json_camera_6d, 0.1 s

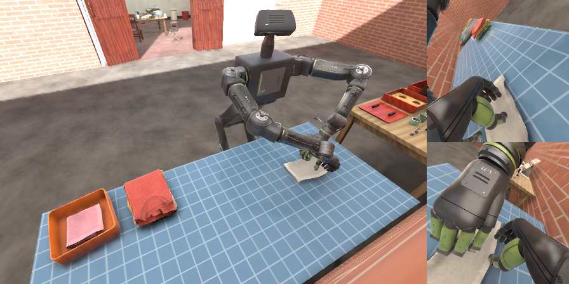R 545 127 989, -4 66 75, 93 -24 27, 36, tips 15 21 124, 21 72 126, 4 72 125, -12 73 122, -28 75 109. L 506 69 1051, 4 79 61, 93 -25 27, 36, tips 15 -21 124, 21 -72 125, 4 -72 125, -13 -73 122, -27 -75 110. Base. Camera 1607, 0 -74 -68
{"right": {"position": [0.545, 0.127, 0.989], "rotation": [-0.359, -0.707, 0.609, 0.932, -0.243, 0.267], "gripper": 0.036, "thumb": [0.015, 0.021, 0.124], "index": [0.021, 0.072, 0.126], "middle": [0.004, 0.072, 0.125], "ring": [-0.012, 0.073, 0.122], "little": [-0.028, 0.075, 0.109]}, "left": {"position": [0.506, 0.069, 1.051], "rotation": [-0.366, -0.557, 0.745, 0.930, -0.249, 0.270], "gripper": 0.036, "thumb": [0.015, -0.021, 0.124], "index": [0.021, -0.072, 0.125], "middle": [0.004, -0.072, 0.125], "ring": [-0.013, -0.073, 0.122], "little": [-0.027, -0.075, 0.110]}, "base": [0.000, 0.000, 0.000]}

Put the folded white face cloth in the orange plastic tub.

{"right": {"position": [0.545, 0.130, 0.994], "rotation": [-0.359, -0.707, 0.609, 0.932, -0.243, 0.268], "gripper": 0.036, "thumb": [0.015, 0.021, 0.124], "index": [0.021, 0.072, 0.126], "middle": [0.004, 0.072, 0.125], "ring": [-0.012, 0.073, 0.122], "little": [-0.028, 0.074, 0.109]}, "left": {"position": [0.507, 0.073, 1.055], "rotation": [-0.366, -0.557, 0.745, 0.930, -0.249, 0.270], "gripper": 0.036, "thumb": [0.015, -0.021, 0.124], "index": [0.021, -0.072, 0.125], "middle": [0.004, -0.072, 0.125], "ring": [-0.013, -0.073, 0.122], "little": [-0.027, -0.075, 0.110]}, "base": [0.000, 0.000, 0.000]}
